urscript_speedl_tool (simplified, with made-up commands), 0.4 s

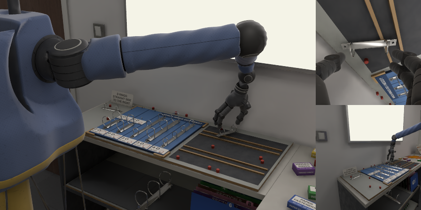R 331 747 1668, -22 96 19, -89 -11 -45, 95, tips 0 -60 177, 15 58 178, -15 58 178. Base. Camera 1599, 0 36 93, 100 1 0

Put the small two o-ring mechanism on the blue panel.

speedl(in_tool([0.015, -0.004, 0.049, 0.00, 0.00, 0.01]), a=5)
rq_move(94)
set_thumb([0.000, 0.000, 0.000])
set_index([0.000, 0.000, 0.000])
set_middle([0.000, 0.000, 0.000])
set_base([0.000, 0.000, 0.000])
